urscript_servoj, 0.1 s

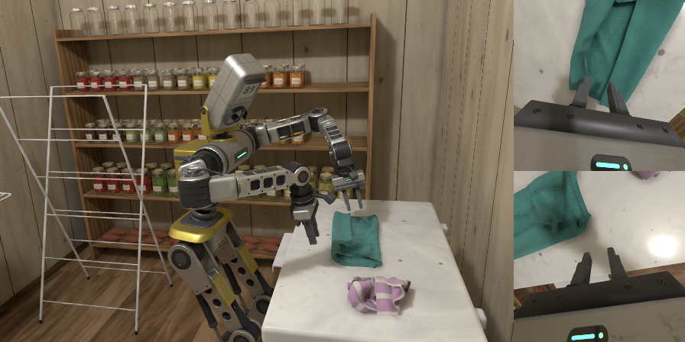R joints 107 64 -104 114 -84 74 -134, 436 -243 955, 19 17 -97, 6 -99 -16, 30. L joints 105 26 -108 95 -90 73 -8, 502 88 929, 23 1 -97, -95 -24 -23, 31. Torso joints 368. Base. Camera 724 -1401 1535, -35 89 -30, 93 36 -4
servoj([1.8759, 1.1192, -1.8136, 1.9862, -1.4672, 1.2958, -2.3338]) # right
rq_move(185) # right
servoj([1.8345, 0.4532, -1.8831, 1.6527, -1.5693, 1.2766, -0.1379]) # left
rq_move(183) # left
set_torso([0.368])
set_base([0.000, 0.000, 0.0000])

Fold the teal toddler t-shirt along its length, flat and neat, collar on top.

servoj([1.8762, 1.1186, -1.8139, 1.9865, -1.4683, 1.2964, -2.3328]) # right
servoj([1.8340, 0.5372, -1.9103, 1.6903, -1.6124, 1.2658, -0.2508]) # left
set_base([0.000, 0.000, -0.0003])
